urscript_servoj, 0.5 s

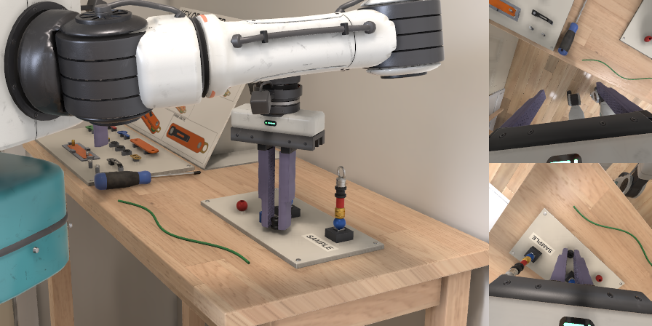R joints 96 48 -104 103 -88 80 -126, 461 -232 29, 0 0 -100, 0 100 0, 15. L joints 104 35 -95 107 -78 90 -109, 423 123 128, 0 0 -100, 0 -100 0, 128. Torso joints 344. Base. Camera -580 -701 448, 86 43 -28, 45 -89 0
servoj([1.6772, 0.8430, -1.8091, 1.7965, -1.5380, 1.3989, -2.1986]) # right
rq_move(224) # right
servoj([1.8192, 0.6049, -1.6545, 1.8593, -1.3587, 1.5684, -1.8960]) # left
rq_move(0) # left
set_torso([0.344])
set_base([0.000, 0.000, 0.0000])

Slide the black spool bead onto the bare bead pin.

servoj([1.7772, 0.7584, -1.7217, 1.6292, -1.4225, 1.5530, -2.2828]) # right
rq_move(254) # right
